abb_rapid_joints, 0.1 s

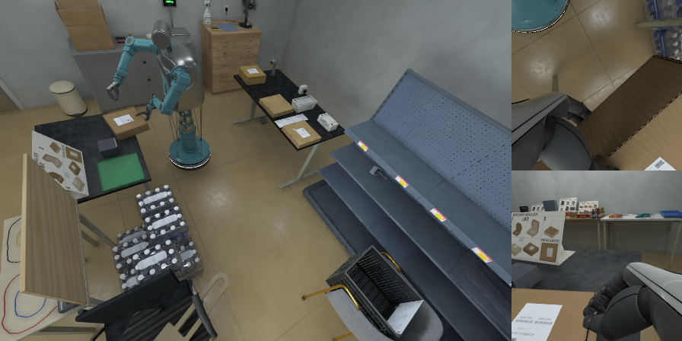R joints 82 54 -112 100 23 -9 114, 515 -155 919, -1 69 -72, 100 1 0, 0, tips 15 41 124, 22 51 125, 4 49 124. L joints 34 -6 -94 71 -21 -89 -73, 403 -23 785, 97 22 -3, 3 1 100, 61, tips 15 -11 124, 21 -86 125, 4 -87 125. Torso joints 350. Base. Camera 429 1678 2104, -42 -46 -78, -85 50 16
T_ROB_R: MoveAbsJ [82.2,54.5,-111.8,100.4,22.9,-8.6,114.4], vmax, fine, tool0;
T_ROB_R: g_MoveTo 0.0;
T_ROB_R: Set_thumb [15.1,40.7,123.8];
T_ROB_R: Set_index [21.5,50.8,125.3];
T_ROB_R: Set_middle [4.2,48.7,124.5];
T_ROB_L: MoveAbsJ [33.5,-5.5,-94.1,71.0,-20.8,-88.9,-73.2], vmax, fine, tool0;
T_ROB_L: g_MoveTo 60.8;
T_ROB_L: Set_thumb [15.1,-10.7,124.4];
T_ROB_L: Set_index [20.8,-86.1,125.2];
T_ROB_L: Set_middle [3.6,-86.9,125.4];
Set_torso [350.3];
Set_base [0.0,0.0,0.0];

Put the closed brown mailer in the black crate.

T_ROB_R: MoveAbsJ [82.1,54.7,-111.7,100.6,22.8,-8.6,114.4], vmax, fine, tool0;
T_ROB_R: Set_thumb [15.3,43.5,122.6];
T_ROB_R: Set_index [21.1,48.5,124.6];
T_ROB_R: Set_middle [4.2,49.5,124.3];
T_ROB_L: MoveAbsJ [33.6,-5.5,-94.0,71.2,-20.7,-89.0,-73.4], vmax, fine, tool0;
T_ROB_L: g_MoveTo 45.5;
T_ROB_L: Set_thumb [17.2,-44.6,117.4];
T_ROB_L: Set_index [20.5,-63.6,122.4];
T_ROB_L: Set_middle [4.1,-77.4,124.3];
